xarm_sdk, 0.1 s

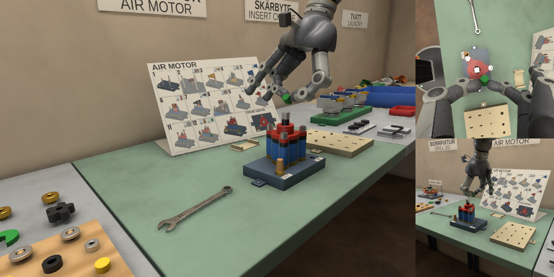R 492 -65 164, 15 34 -93, 98 -17 9, 10, tips 0 -18 158, 30 100 174, 0 15 160, -30 98 174. Base. Camera 160 424 250, 76 -58 -28, -62 -78 -7
arm.set_servo_cartesian([491.7, -65.3, 164.2, 174.3, -21.0, 82.4])
arm.set_gripper_position(56)
arm.move_thumb(0.0, -18.5, 157.8)
arm.move_index(30.3, 100.5, 174.1)
arm.move_middle(0.0, 14.9, 160.1)
arm.move_ring(-30.3, 98.0, 174.2)
base.move(0.0, 0.0, 0.0)

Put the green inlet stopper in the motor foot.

arm.set_servo_cartesian([485.3, -81.0, 154.7, 173.9, -28.5, 79.6])
arm.set_gripper_position(0)
arm.move_thumb(0.0, -14.5, 155.8)
arm.move_index(30.3, 98.2, 175.3)
arm.move_middle(0.0, 7.9, 157.1)
arm.move_ring(-30.3, 95.2, 176.2)
base.move(-0.2, 0.0, 0.0)
